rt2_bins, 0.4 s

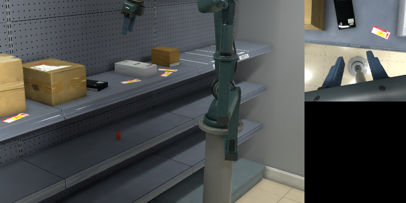R 391 -83 544, 27 -18 -95, -23 -97 12, 46. Camera 69 1628 795, 12 -95 -30, -99 -13 1

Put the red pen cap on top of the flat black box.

0 107 114 66 126 121 165 149
